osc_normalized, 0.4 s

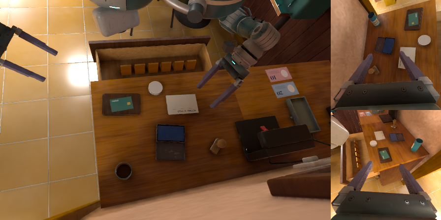R 353 -114 1113, -4 80 -59, 100 1 -5, 80. L 303 378 1105, 53 -37 -76, -80 -52 -31, 80. Camera 630 211 1667, -39 7 -92, -21 96 17

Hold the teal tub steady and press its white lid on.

[-0.139, 0.325, -0.191, 0.012, -0.017, 0.033, -0.75, 0.227, -0.188, -0.159, -0.148, 0.023, 0.150, -0.60]
